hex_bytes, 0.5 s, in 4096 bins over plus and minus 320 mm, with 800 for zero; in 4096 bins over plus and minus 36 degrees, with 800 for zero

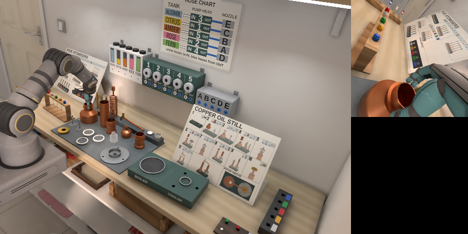R -428 720 1341, 0 100 0, -33 0 94, 57, tips 13 5 105, 20 75 105, 5 75 105. Base. Camera 1590, 4 49 87, 100 -9 0

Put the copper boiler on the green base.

8008008008008008006D280081F8018007D08008007D5800800800800
